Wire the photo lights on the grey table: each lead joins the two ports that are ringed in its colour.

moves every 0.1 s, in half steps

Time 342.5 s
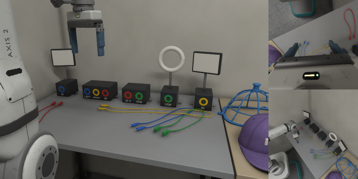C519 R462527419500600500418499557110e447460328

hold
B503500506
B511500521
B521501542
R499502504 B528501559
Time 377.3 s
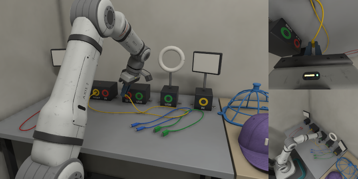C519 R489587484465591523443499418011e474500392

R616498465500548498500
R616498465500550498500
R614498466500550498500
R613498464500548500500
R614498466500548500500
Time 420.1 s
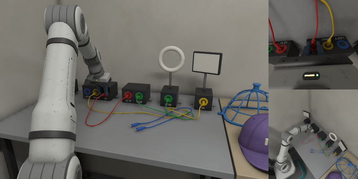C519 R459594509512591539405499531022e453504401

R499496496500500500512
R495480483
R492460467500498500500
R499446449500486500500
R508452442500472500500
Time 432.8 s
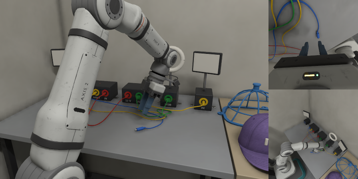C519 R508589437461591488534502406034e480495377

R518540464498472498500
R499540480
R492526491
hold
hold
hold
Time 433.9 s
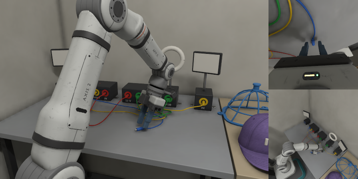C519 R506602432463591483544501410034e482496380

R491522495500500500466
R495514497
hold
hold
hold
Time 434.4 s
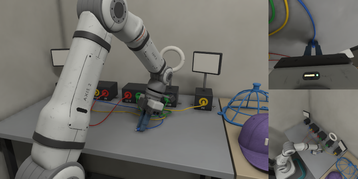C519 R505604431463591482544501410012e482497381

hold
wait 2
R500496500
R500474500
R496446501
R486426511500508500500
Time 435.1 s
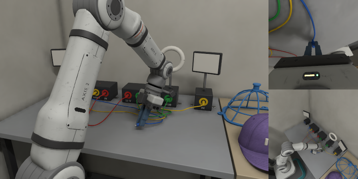C519 R504597432463591483544501410011e481495378

R467424522500518500500
R440446541500534500500
R415472558500548500500
R404492568500554502500
R403496570500556502500
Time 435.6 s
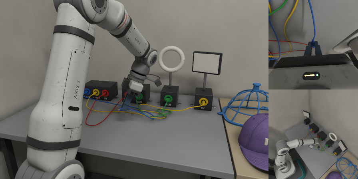C519 R488588443460591495514500401011e472491374

R403498570500558502500
R401498570502558500500
R401498570502558500500
R401498570502558500500
R403498570500558502500
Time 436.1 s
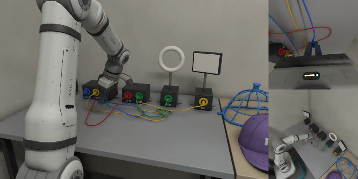C519 R460587463463591517459500409011e463490374

R402498568500556502500
R402498568502556502500
R406498567502554500500
R412498564500552500500
R417498559500548500500
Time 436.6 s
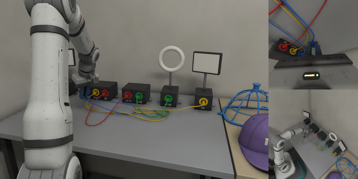C519 R437587480475591532421500438011e454491378

R422498554502544502500
R426498552502542502500
R430498551500542502500
R430498551500542500500
R427498549500542500500
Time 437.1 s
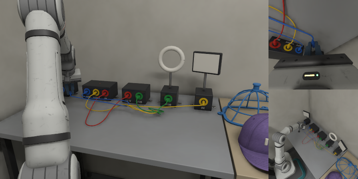C519 R418586493488591539404500471011e444495386

R424498552500544500500
R419498557500548502500
R413498562502550502500
R410500567502552502500
R415506572500552502500
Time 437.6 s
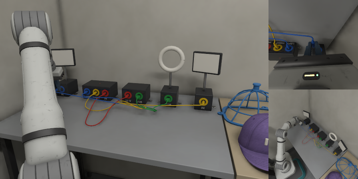C519 R397586509506591540401500514011e430507401

R442522577500540502500
R473538576502524502500
R497538562502512502500
R506528544
R506514523
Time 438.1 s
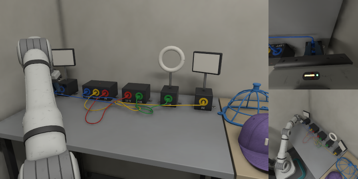C519 R392594524512591539405499530011e421526417

hold
R498500498
hold
hold
R499500504498500500500
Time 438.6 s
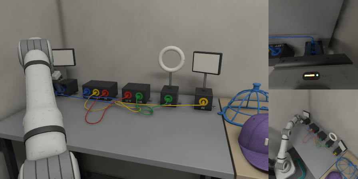C519 R392594525511591539405499530011e421527417

R499500506
R502502510
R502500512
R504500513
R505500515
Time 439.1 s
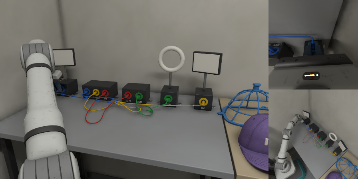C519 R393595527511592538405500530011e421531420

R505498515
R506500521504500499500
R504500522508500499500
R504500524510500498500
R503500520
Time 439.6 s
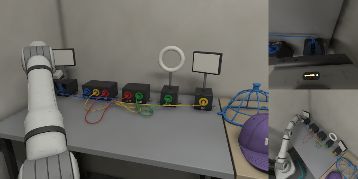C519 R393595529513591539405500531011e421533421

hold
hold
R501500508502500500500
R498500502500500500511
hold
hold
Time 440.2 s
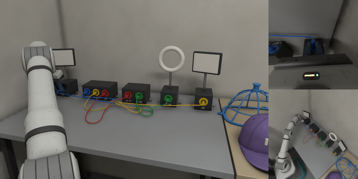C519 R393595529513592538405501531019e421533421

R500500500
R502496498
R498476488
R492456477500500500512
R484436456
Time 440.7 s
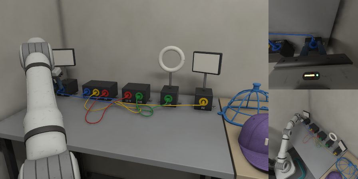C519 R392589526513591539405500531034e421530419

R481430438
R479436427
R479448429
R482464442
R489476459
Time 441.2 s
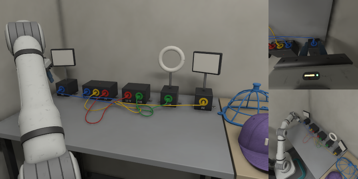C519 R387575510513591539405500531034e421514405

R494488479
hold
hold
hold
R528502495500500500494
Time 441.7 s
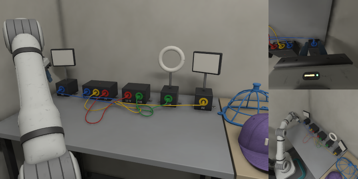C519 R387574508513591539405500531034e422512403

R559504488
R590502482
R606504477
R617508475
R619508475
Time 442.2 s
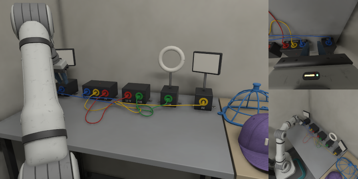C519 R412576503513591539405500531028e433502396

R619506475
R619506475
R619506475
R618508477
R618508477
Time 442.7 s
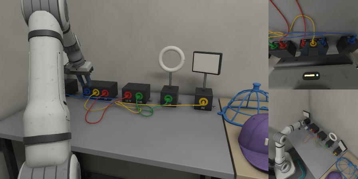C519 R443578497513591539405500531028e446495387

R619508475500500500500
R619506475
R617506475
R618506477
R617508475
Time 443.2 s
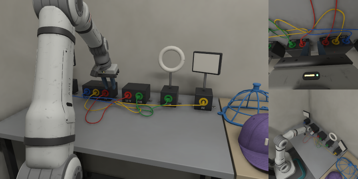C519 R474580490512591539405500530028e457493382

R619508475
R617508475
R618506477500500500500
R618506477
R620506477
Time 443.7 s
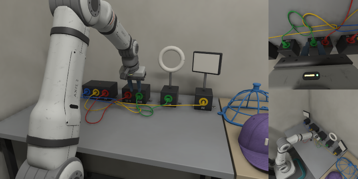C519 R505582484512591539405499530028e467493380

R619508475
R619508475
R617508475
R617508475
R620506477
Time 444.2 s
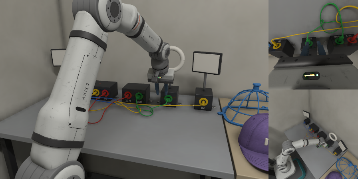C519 R535584477512591539405499530028e479496382

R620506477
R620508477500500500500
R617508475
R616508476
R608506479
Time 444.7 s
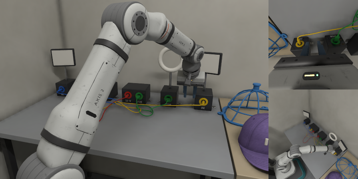C519 R566586471511591539404499530028e495504384

R594508481
R569510488
R542512495
R518508501
R506504501
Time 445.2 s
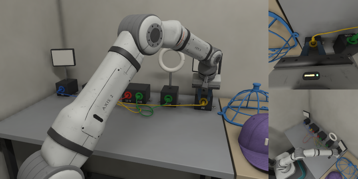C519 R579589469512591539404499530028e505511386

hold
hold
R501512504
R501524508
R504530510
R501524508
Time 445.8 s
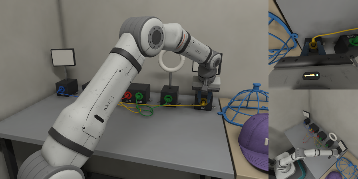C519 R579592470512591539405500530028e506513388

R501512504
R500504502
hold
R500500500502500500472
hold
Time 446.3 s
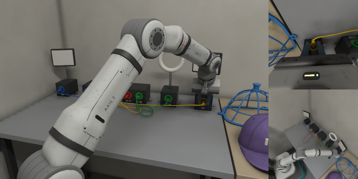C519 R580594471512591540405500530022e507514388

hold
hold
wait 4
R500500502
R501500506502498500500
R502500512504498499500
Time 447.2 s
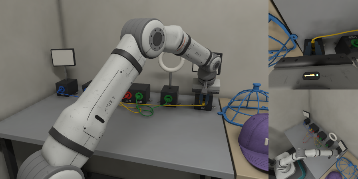C519 R580594471512591540405500530011e507514388

R505500517506500499500
R503500516
R501500508502500498500
R500500502500498498500
R497500496498498500500
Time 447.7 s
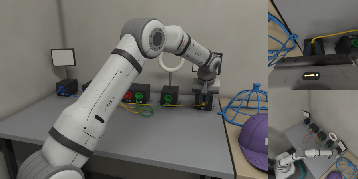C519 R580594471513591540405500530011e507513388

R497498494
hold
R497500494498500500500
hold
hold
R500498498
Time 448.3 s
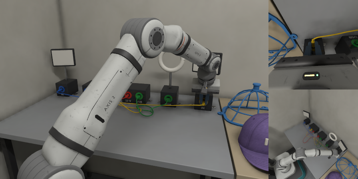C519 R580594471513591540405500530011e506513388

R500498500500500500511
hold
hold
hold
R500496498
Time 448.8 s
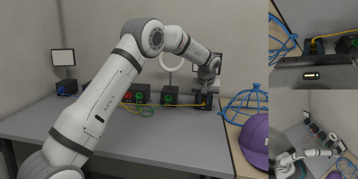C519 R580594471513591540405500530022e506513388

R496478490
R494456477500500500512
R486436456
R481430438
R477436429
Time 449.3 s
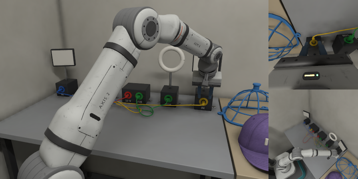C519 R577582463513591540405500530034e501506381

R477450429
R484466442
R487474460
R494488479
hold
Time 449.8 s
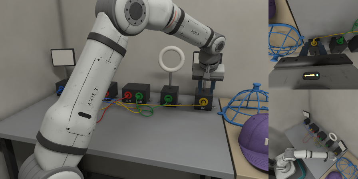C519 R573574450513591540405500530034e494498372

R500500500
hold
hold
hold
hold
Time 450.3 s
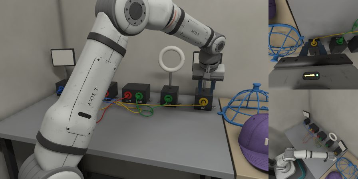C519 R573574450513591540405500530034e494498372

hold
hold
hold
hold
hold
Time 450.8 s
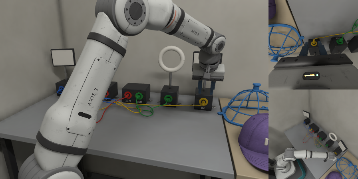C519 R573574450513591540405500530034e494498372

done
